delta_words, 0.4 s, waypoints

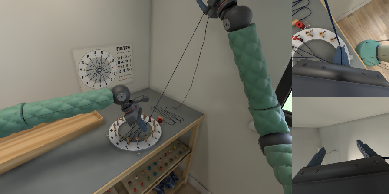R 255 -129 726, -35 -58 74, -25 82 52, 100. L -6 455 527, 50 86 -5, -10 0 -99, 1. Base. Head -6 28. Camera 550, 0 47 88, 100 0 0

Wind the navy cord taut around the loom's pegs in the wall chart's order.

R right 3 up 4 away 3 L left 1 near 1 tipaway 0 open 19 B500500500 E500500
